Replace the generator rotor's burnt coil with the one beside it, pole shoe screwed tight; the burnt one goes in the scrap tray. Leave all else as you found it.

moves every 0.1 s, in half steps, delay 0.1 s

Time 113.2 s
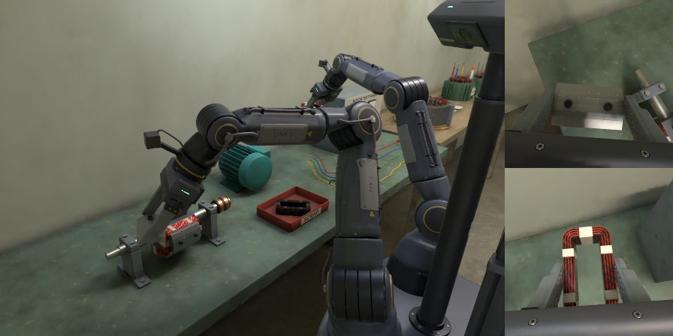C524 R557594597466579551583500556055e604556494 L448596390441579483472500596080e553560434

B501554500
B501555500
B500551500
B500540501
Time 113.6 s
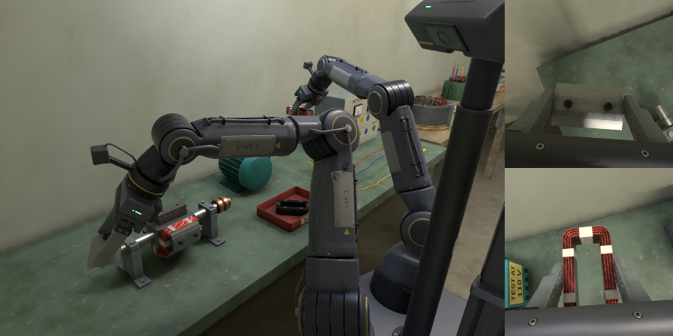C524 R540593581466579551583500556055e588556479 L432597374441579483472500596080e538560420

B500525501
hold
hold
hold
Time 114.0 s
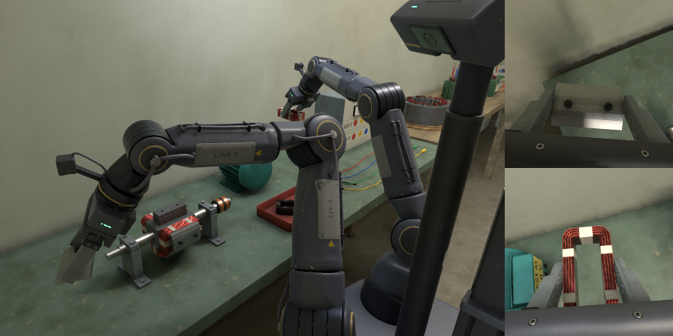C524 R534593575466579551583499556055e580556471 L425597368442579483472500596080e530560411

hold
hold
hold
hold
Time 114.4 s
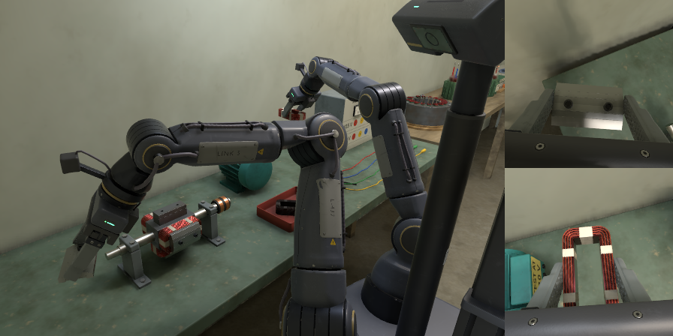C524 R534593575466579551583500556055e580556472 L426597368441579483472500596080e530560412

R491496482500494500500
R476496461500486500500
R458496438502478500500
R445498419502470500500
